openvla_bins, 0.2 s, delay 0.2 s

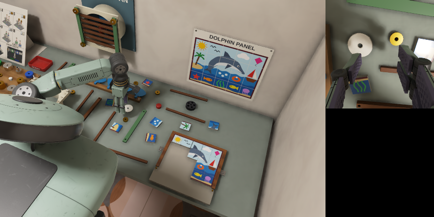R -184 -16 1285, -4 66 75, -28 72 -64, 54. Base. Camera 1040, 4 -65 -76

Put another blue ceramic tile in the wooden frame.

92 107 144 128 125 126 115 128 128 128
